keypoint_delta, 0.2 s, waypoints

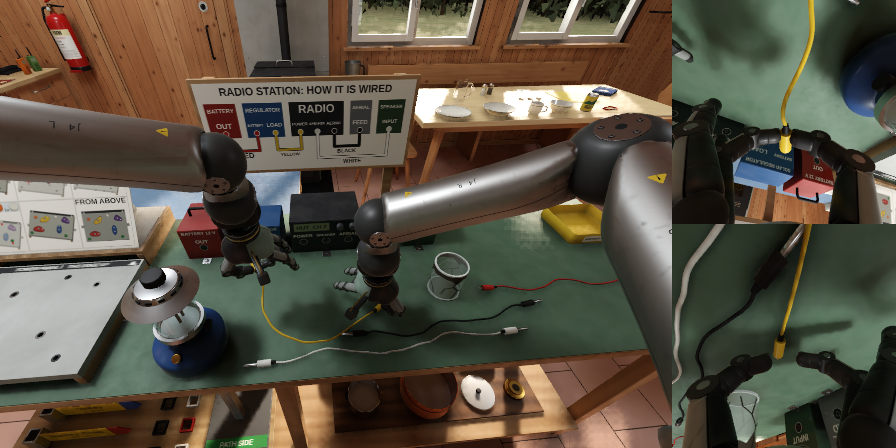R 98 583 407, 11 96 25, -79 -7 61, 24, tips 0 -22 129, 23 102 129, 0 20 130, -23 103 129. L -168 469 411, -5 96 26, -90 6 -42, 7, tips 0 15 129, 23 -77 146, 0 -10 131, -23 -77 146. Base. Camera 613, 0 64 77, 100 0 0

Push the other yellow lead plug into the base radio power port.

R502508502500500498501500499t500500500i500500500m500500500 L500500500506499503493500496t500492495i500500500m500511494r500501500 B500500500
